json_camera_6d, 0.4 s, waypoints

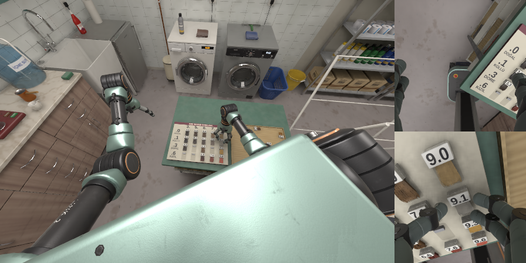R 163 54 870, -3 70 71, 91 31 -27, 30, tips 0 -25 146, 12 24 147, -12 20 146. L -313 -66 704, 0 50 87, 91 -35 20, 126, tips 0 75 145, 12 -74 147, -12 -74 147. Base. Head -24 60. Camera 829, 0 -50 -87
{"right": {"position": [0.163, 0.054, 0.870], "rotation": [0.407, -0.642, 0.650, 0.913, 0.307, -0.268], "gripper": 0.030, "thumb": [0.000, -0.025, 0.146], "index": [0.012, 0.024, 0.147], "middle": [-0.012, 0.020, 0.146]}, "left": {"position": [-0.313, -0.066, 0.704], "rotation": [-0.408, -0.791, 0.456, 0.913, -0.354, 0.204], "gripper": 0.126, "thumb": [0.000, 0.075, 0.145], "index": [0.012, -0.074, 0.147], "middle": [-0.012, -0.074, 0.147]}, "base": [0.000, 0.000, 0.000], "head": [-0.419, 1.048]}

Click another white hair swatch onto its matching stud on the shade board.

{"right": {"position": [0.182, 0.054, 0.861], "rotation": [0.414, -0.643, 0.644, 0.910, 0.293, -0.292], "gripper": 0.034, "thumb": [0.000, -0.025, 0.146], "index": [0.012, 0.025, 0.146], "middle": [-0.012, 0.024, 0.147]}, "left": {"position": [-0.313, -0.066, 0.704], "rotation": [-0.408, -0.791, 0.456, 0.913, -0.354, 0.204], "gripper": 0.126, "thumb": [0.000, 0.075, 0.145], "index": [0.012, -0.074, 0.147], "middle": [-0.012, -0.074, 0.147]}, "base": [0.000, 0.000, 0.000], "head": [-0.419, 1.048]}
